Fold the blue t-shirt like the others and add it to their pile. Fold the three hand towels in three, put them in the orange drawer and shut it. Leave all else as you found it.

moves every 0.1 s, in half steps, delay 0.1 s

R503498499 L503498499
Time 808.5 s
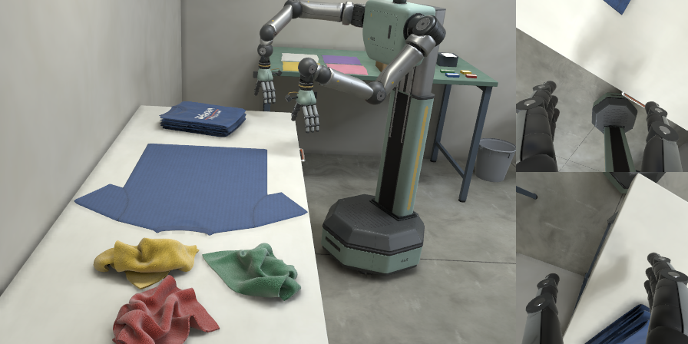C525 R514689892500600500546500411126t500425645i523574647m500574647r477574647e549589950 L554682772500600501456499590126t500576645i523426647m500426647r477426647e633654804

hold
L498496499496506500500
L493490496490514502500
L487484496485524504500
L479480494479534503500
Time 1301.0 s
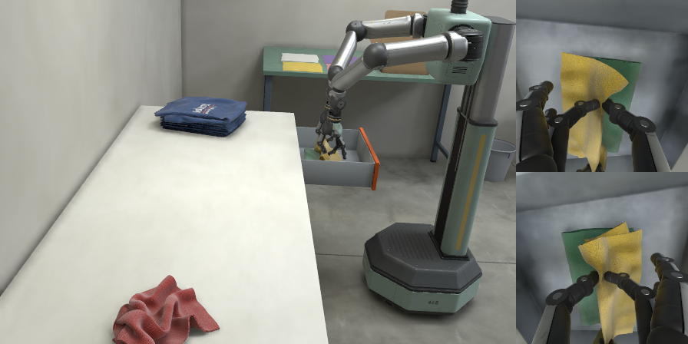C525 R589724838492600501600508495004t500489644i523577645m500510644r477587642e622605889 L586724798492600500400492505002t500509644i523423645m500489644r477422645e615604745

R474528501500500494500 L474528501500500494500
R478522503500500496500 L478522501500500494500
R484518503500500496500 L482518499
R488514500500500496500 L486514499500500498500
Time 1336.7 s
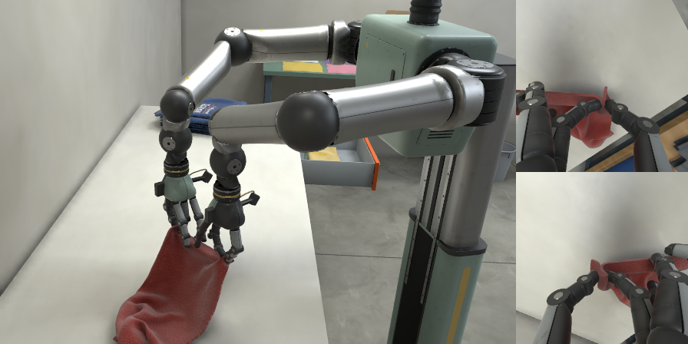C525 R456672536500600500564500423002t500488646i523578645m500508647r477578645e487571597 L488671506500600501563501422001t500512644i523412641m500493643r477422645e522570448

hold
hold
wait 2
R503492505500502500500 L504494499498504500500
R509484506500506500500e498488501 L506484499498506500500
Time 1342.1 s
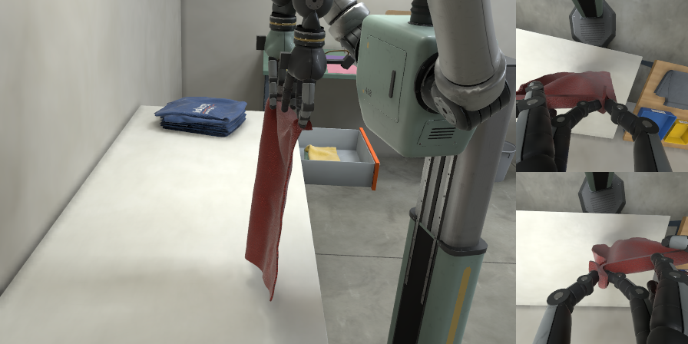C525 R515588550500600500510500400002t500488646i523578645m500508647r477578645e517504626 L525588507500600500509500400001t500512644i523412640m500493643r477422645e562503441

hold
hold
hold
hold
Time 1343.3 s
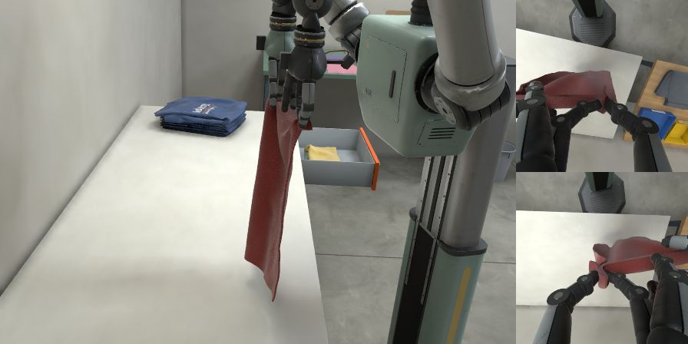C525 R515588550500600500510500400002t500488646i523578645m500508647r477578645e517504626 L525588507500600500509500400001t500512644i523412640m500493643r477422645e562503441

hold
hold
hold
hold
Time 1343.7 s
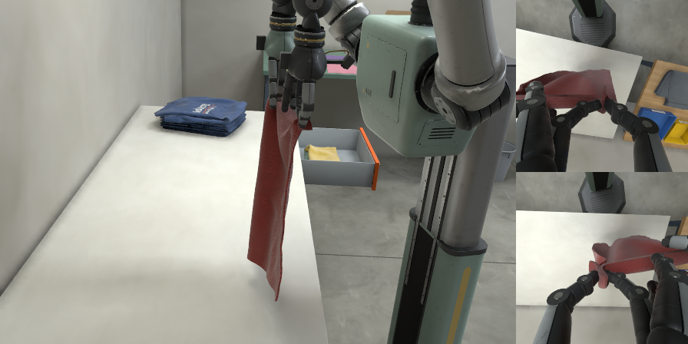C525 R515588550500600500510500400002t500488646i523578645m500508647r477578645e517504626 L525588507500600500509500400001t500512644i523412640m500493643r477422645e562503441

hold
hold
hold
hold
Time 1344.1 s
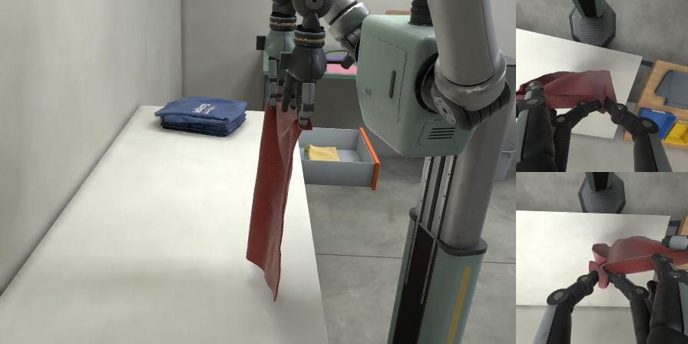C525 R515588550500600500510500400002t500488646i523578645m500508647r477578645e517504626 L525588507500600500509500400001t500512644i523412640m500493643r477422645e562503441

hold
hold
hold
hold
hold
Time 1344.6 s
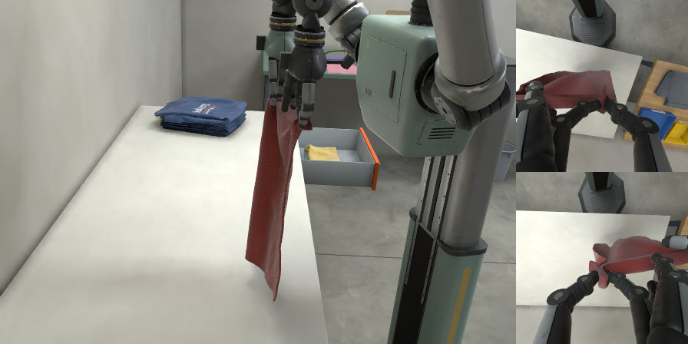C525 R515588550500600500510500400002t500488646i523578645m500508647r477578645e517504626 L525588507500600500509500400001t500512644i523412640m500493643r477422645e562503441

hold
hold
R502506500 L502506500
R502514500 L500514500
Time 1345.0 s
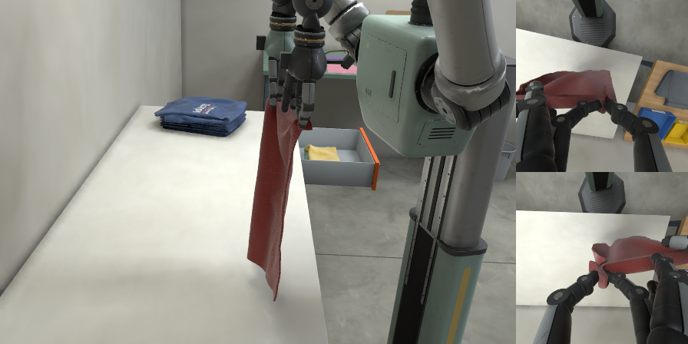C525 R515588550500600500510500400002t500488646i523578645m500507647r477578645e517504626 L525588507500600500509500400001t500512644i523412640m500493643r477422645e562503441

R500522500 L500522500
R498530500 L498528501
R498538500 L496536501
R496542501 L494542499
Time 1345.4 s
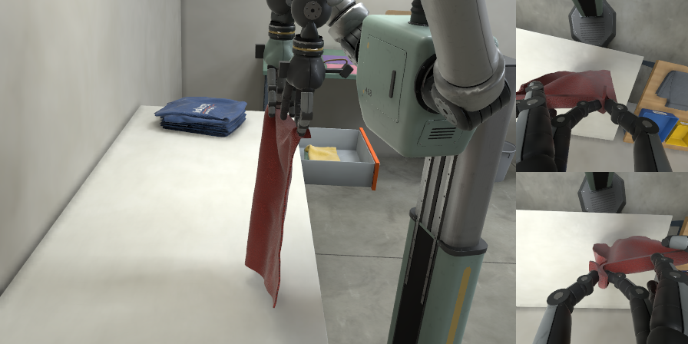C525 R514594550500600500510500400002t500488646i523578645m500507647r477578645e514507625 L524594507500600500509500400001t500512644i523412640m500493643r477422645e560505440

R488544499 L486544497
R481544495 L481544495e472516504
R475542494 L475542494e472516506
R473540494 L471540493e472520506
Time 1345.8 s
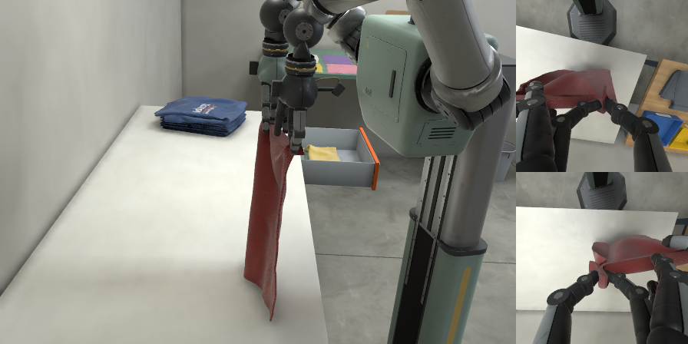C525 R511603549500600500510500400002t500488646i523578645m500507647r477578645e509511622 L521603506500600500509500400001t500512644i523412640m500493643r477422645e554508441

R471538493 L469538491e472522506
R469538493 L469536493
R468536495e484514480 L469536493
R466536494e484516480 L467536492
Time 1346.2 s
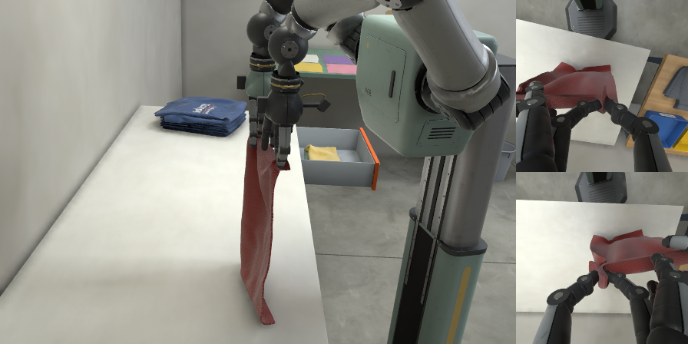C525 R504611547501600500510500400002t500488646i523578645m500507647r477578645e505515619 L514611505500600500509500400001t500512644i523412640m500493643r477422645e549512442

R467534492 L467534490
R467534492 L465534490
R464534494501500502500 L465534492
R464536494 L467536490
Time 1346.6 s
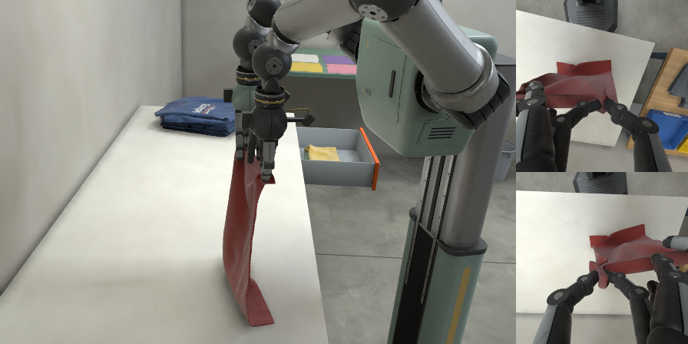C525 R497619546501600500510499400002t500488646i523578645m500507647r477578645e502519616 L507619503500600500509500400001t500512644i523412640m500493643r477422645e544517443

R466536494 L465536490
R468534495500500502500 L465534490500500502500
R468536495 L467534490499500504500
R468534495 L471532493e480516514
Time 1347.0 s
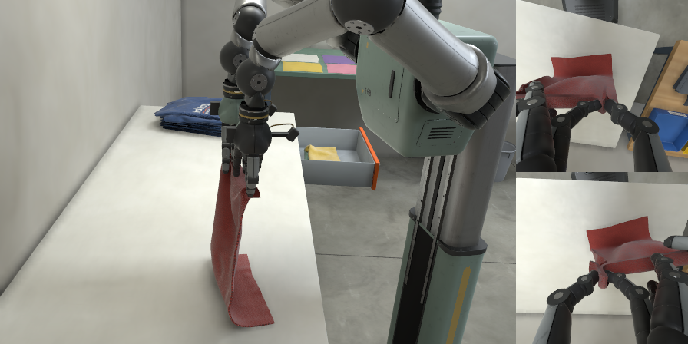C525 R489626544500600499510500400002t500488646i523578645m500507647r477578645e498524613 L499626501500600500509501400001t500512644i523412640m500493643r477422645e539522444

R480522497501500502500 L481522494e487510511
Le493506504
hold
hold
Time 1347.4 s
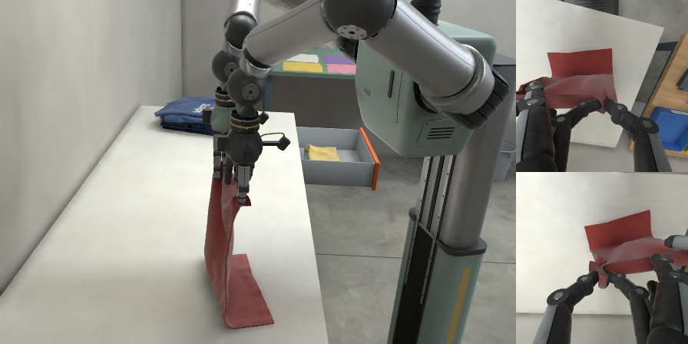C525 R486630543499600500510500400002t500488646i523578645m500507647r477578645e496527610 L495630500499600500509500400001t500512644i523412640m500493643r477422645e537524445

hold
hold
hold
hold
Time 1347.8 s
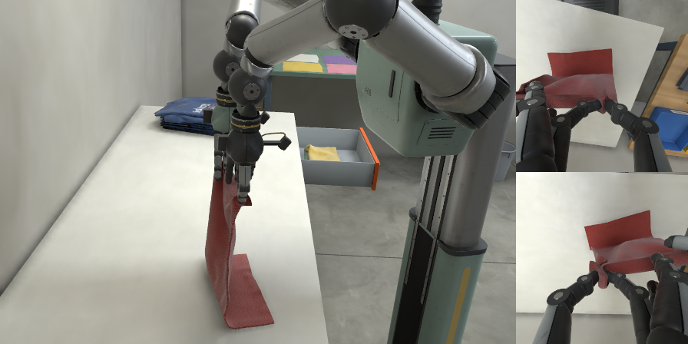C525 R486630543499600500510500400002t500488646i523578645m500507647r477578645e496526610 L496630500499600500509500400001t500512644i523412640m500493643r477422645e536524445

hold
L502500500
hold
hold
hold
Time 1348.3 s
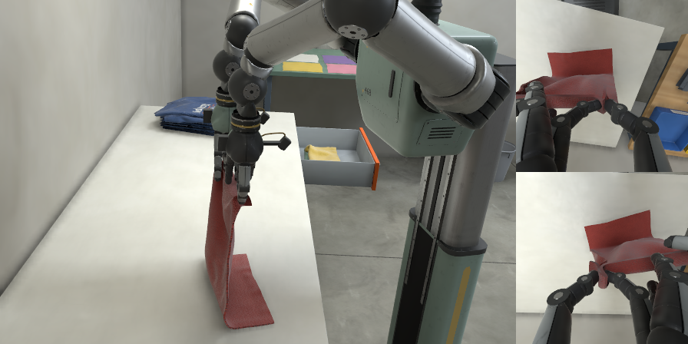C525 R486630543499600500510500400002t500488646i523578645m500507647r477578645e496526610 L496630500499600500509500400001t500512644i523412640m500493643r477422645e536524445

hold
hold
hold
hold
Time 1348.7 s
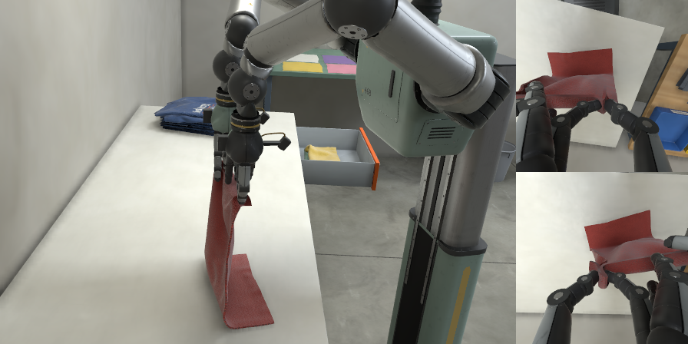C525 R486630543499600500510500400002t500488646i523578645m500507647r477578645e496526610 L496630500499600500509500400001t500512644i523412640m500493643r477422645e536524445

hold
hold
hold
hold
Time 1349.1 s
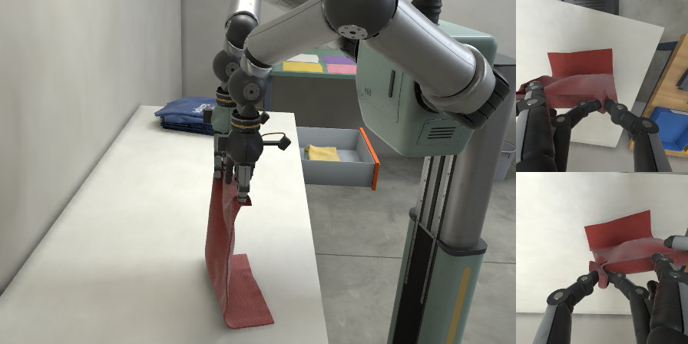C525 R486630543499600500510500400002t500488646i523578645m500507647r477578645e496526610 L496630500499600500509500400001t500512644i523412640m500493643r477422645e536524445

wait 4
R494504501 L495506497
R484510496500500502500 L485512494
R473520494 L473518492498500501500
R465526492e493514476 L465524490
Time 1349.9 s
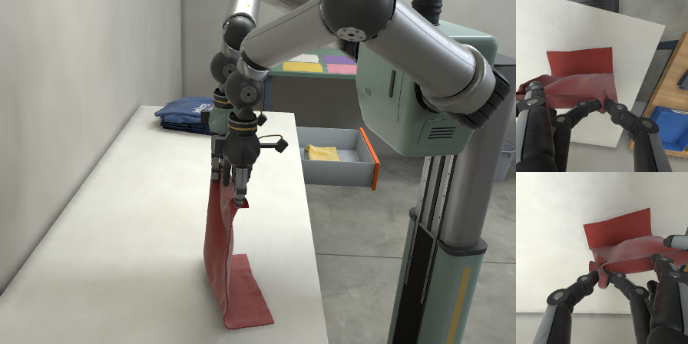C525 R482632542498600499510499400002t500488646i523578645m500507647r477578645e495528609 L493632499499600500509500400001t500512644i523412640m500493643r477422645e535525446

R457532490 L458532486
R451536489 L453538483500498502500
R449538488501498502500 L449540482
R447540488 L448540484
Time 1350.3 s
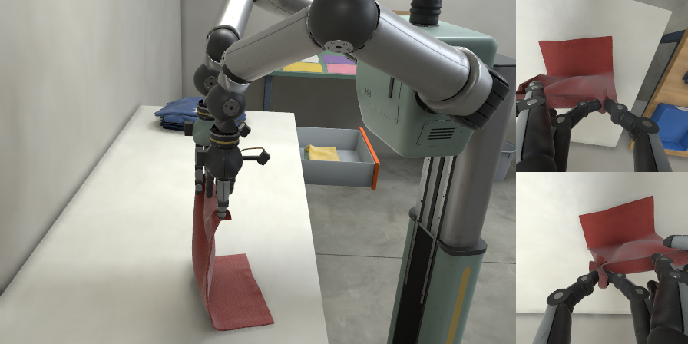C525 R474638540499600499510499400002t500488646i523578645m500507647r477578645e494531605 L484639497498600500510500400001t500512644i523412640m500493643r477422645e532529448

R447542490499498504500 L448540484499500504500e474528523
R449542490499500504500 L450542484499500506500e475532521
R451542491499500506500 L450544484497500505500e475548513
R451544491501500506500 L452544485497500505500e475556511
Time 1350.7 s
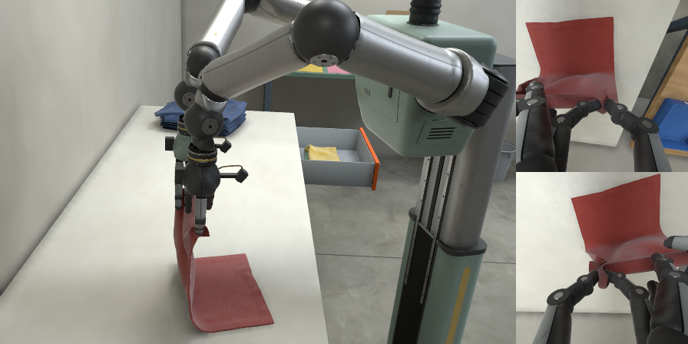C525 R462647537497600499510499401002t500488646i523578645m500507647r477578645e491538599 L473647494496600499510500401001t500512644i523412640m500493643r477422645e526536452

R449546490501500506500e488552473 L452544485498500508500
R449546490498500508500e487556476 L451544482498500508500e480552514
R453546491498500508500e492552473 L450546484498500508500e481558512
R452544493500500508500 L454546485497500505500e481556518
